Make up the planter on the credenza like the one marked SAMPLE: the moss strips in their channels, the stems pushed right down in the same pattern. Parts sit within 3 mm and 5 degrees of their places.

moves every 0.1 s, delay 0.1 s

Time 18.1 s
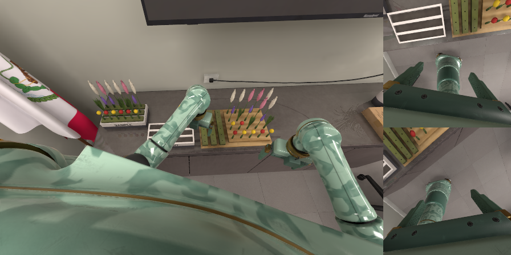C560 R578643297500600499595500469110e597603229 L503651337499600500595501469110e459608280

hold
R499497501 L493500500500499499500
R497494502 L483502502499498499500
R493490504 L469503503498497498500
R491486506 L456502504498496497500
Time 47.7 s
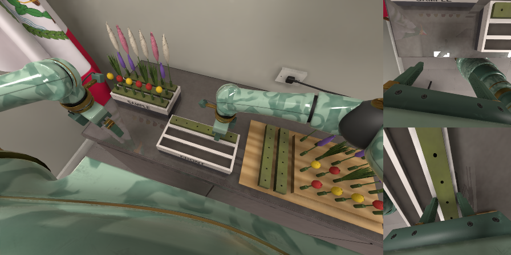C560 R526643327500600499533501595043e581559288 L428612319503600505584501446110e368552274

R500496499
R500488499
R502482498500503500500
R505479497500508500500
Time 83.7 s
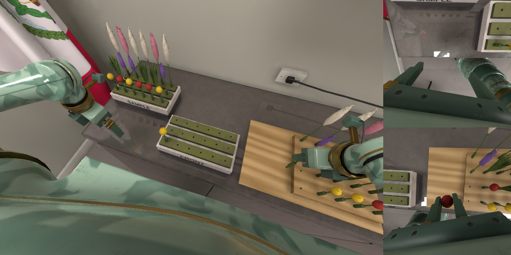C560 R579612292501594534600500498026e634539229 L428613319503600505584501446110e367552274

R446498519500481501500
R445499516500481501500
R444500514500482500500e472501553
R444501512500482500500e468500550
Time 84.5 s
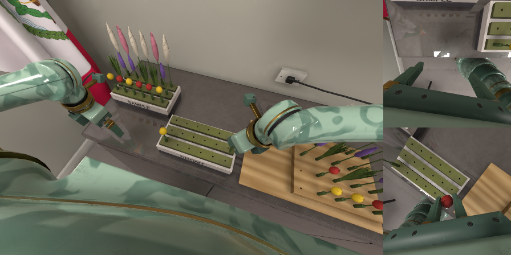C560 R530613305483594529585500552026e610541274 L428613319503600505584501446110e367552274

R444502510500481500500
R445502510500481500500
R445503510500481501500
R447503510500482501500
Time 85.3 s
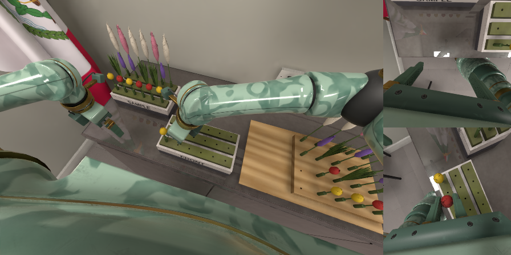C560 R486615313471594517550500586026e573547293 L428613319503600505584501446110e368552274

R497500501
R501500501501500500500
R501500500
hold
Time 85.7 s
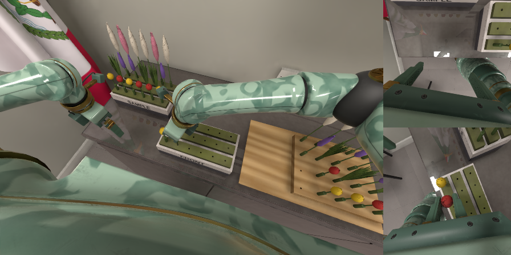C560 R484615314470594517549500587026e570548294 L428613319503600505584501446110e368552274

hold
R500501500
R500503500
R500505499
R501505499
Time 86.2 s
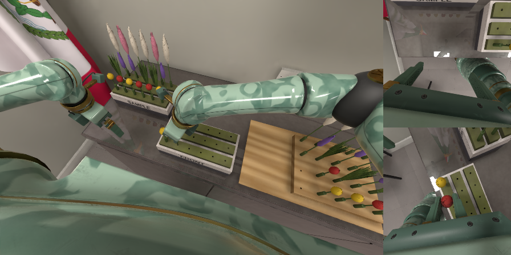C560 R484616314470594517549500587026e570549294 L428613319503600505584501446110e368552274

R501504500
R500504500
R500505500
R500505500
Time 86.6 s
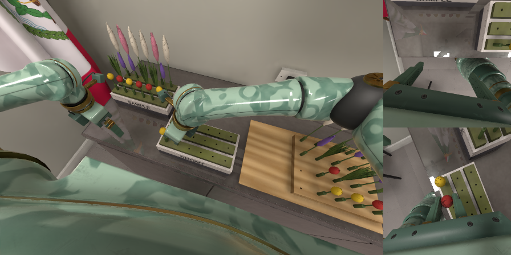C560 R484619314470594517549500587026e570550293 L428613319503600505584501446110e368552274

R500505500
R500505499
R500505499
R501505500
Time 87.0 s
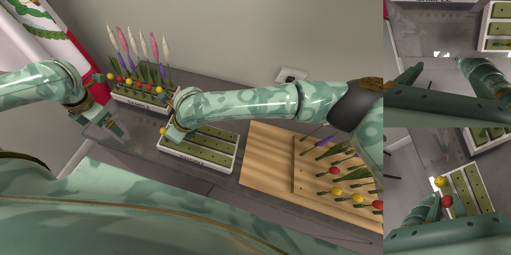C560 R484621314470594517549500587026e570552293 L428613319503600505584501446110e368552274

R501505500
R500505500
hold
R500500499
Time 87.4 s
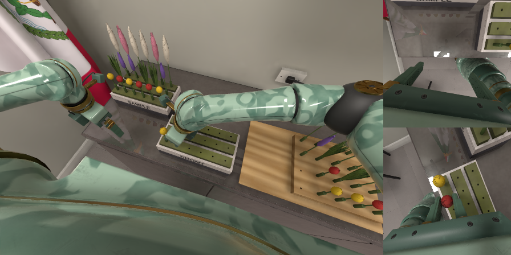C560 R484623314470594517549500587026e570553293 L428613319503600505584501446110e368552274

hold
hold
hold
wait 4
R500500500500500500522
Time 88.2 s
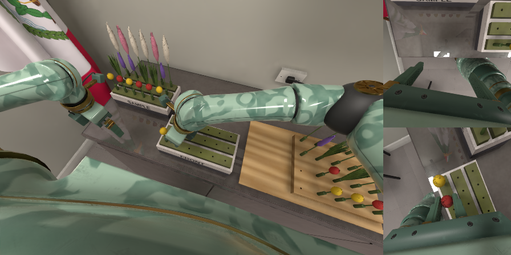C560 R484623314470594517549500587026e570553293 L428613319503600505584501446110e368552274

hold
hold
hold
R503499498
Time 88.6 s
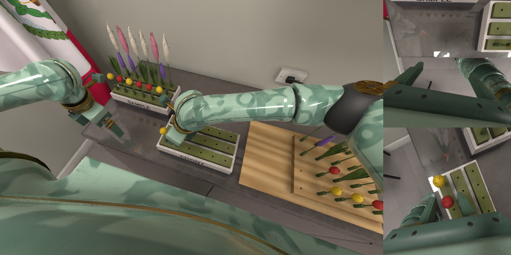C560 R484623314470594517549500587048e570553293 L428613319503600505584501446110e368552274

R511498495
R521497491500501500500
R535496486500503500500
R546495483500506500500
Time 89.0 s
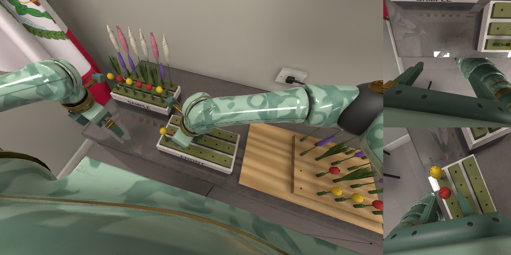C560 R491622311470594518550500586048e575553292 L428613319503600505584500446110e368552274

R551495484499509500500
R553495486499512500500
R554496488500516500500
R554497488500518499500
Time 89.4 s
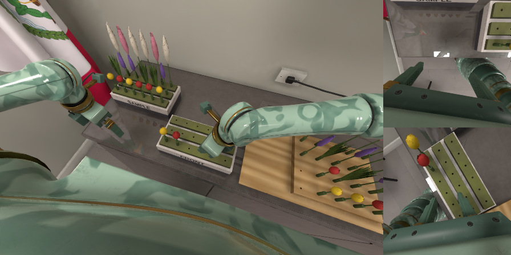C560 R513620304473594522563500577048e595550285 L428613319503600505584500446110e368552274

R555498488500518499500
R555498487500518500500
R554499486499518500500
R554500485499518499500
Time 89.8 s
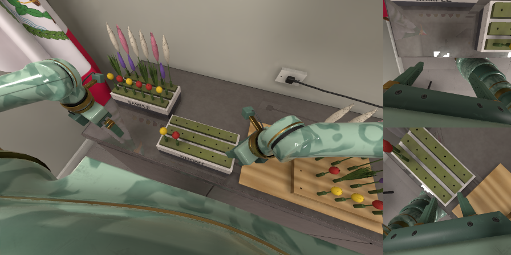C560 R537619299480594528582500558048e614548270 L428613319503600505584500446110e367552274

R554500485500518499500
R553500484500518500500
R554500483500518500500
R554499483500518499500
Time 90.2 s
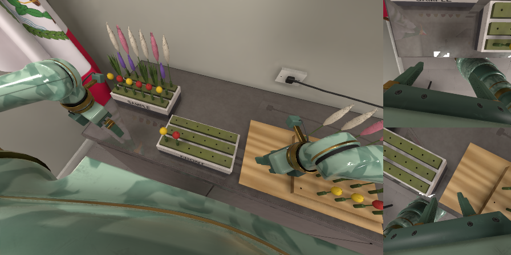C560 R564619291489594533596501530048e631545241 L428613319503600505584500446110e367552274

R553499483500517499500
R553500482500518500500
R553500482500518500500
R553500482499518500500
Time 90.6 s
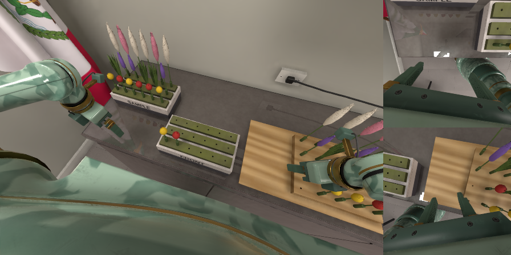C560 R584619285497594534600500506048e635543222 L428613319503600505584500446110e368552274

R552502481499517500500
R551506481500517499500
R546513482500516499500
R538521484500514500500
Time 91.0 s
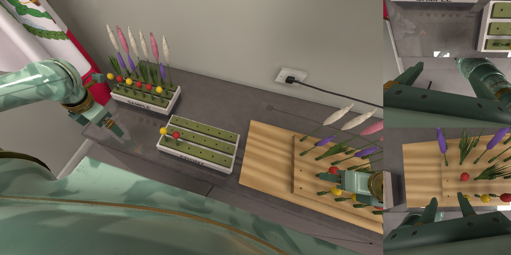C560 R607621277507594533598500480048e633539201 L428613319503600505584501446110e367552274

R525529487500510500500
R514533491500507499500
R505528495
R500518498
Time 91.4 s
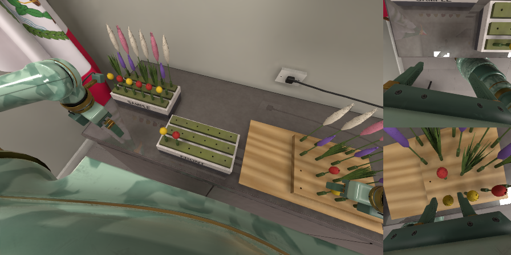C560 R616634272512594532594500467048e632540198 L428613319503600505584501446110e367552274

R499508499
R499502499
hold
hold
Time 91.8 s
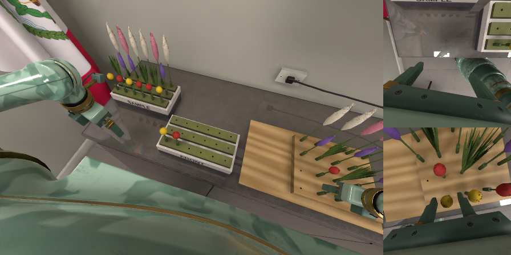C560 R616637271512594532594500467048e633541201 L428613319503600505584501446110e367552274

R499499500500500500473
hold
hold
hold
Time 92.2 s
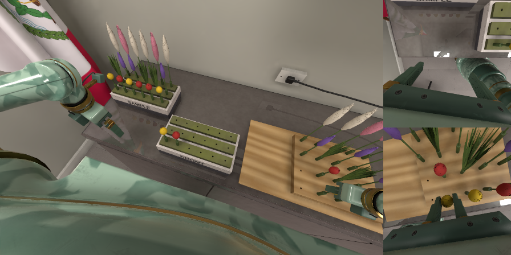C560 R616637271512594532594500467026e633541201 L428613319503600505584501446110e367552274

R500497500
R500489500
R500479500
R499468500
R495462503500498500500
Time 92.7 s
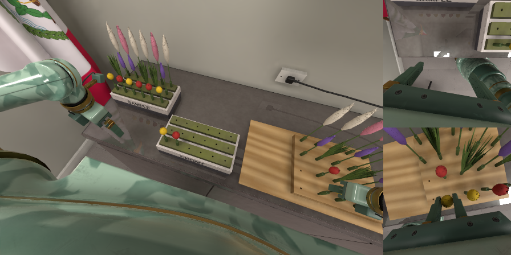C560 R616632271512594532594500467026e632540198 L428613319503600505584501446110e367552274

R486465508500494500500
R476471515500490500500
R465478522500486500500
R457484525500484500500
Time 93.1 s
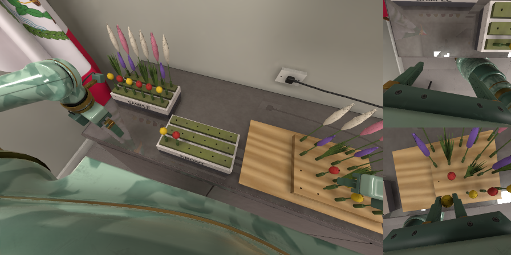C560 R610617275509594533597500475026e632538195 L428613319503600505584501446110e368552274

R454490524500483500500e508503544
R451493524500482500500e506501551
R451496522500482500500e502501554
R450499520500482501500
